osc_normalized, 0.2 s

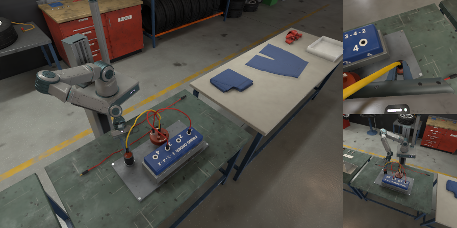R 487 -280 167, 50 -30 -81, -50 -86 1, 14. Base. Camera 1026 -706 1117, -36 60 -71, 84 55 4

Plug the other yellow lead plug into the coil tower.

[-0.002, 0.002, -0.021, 0.007, 0.011, 0.013, 1.00, 0.000, 0.000, 0.000]
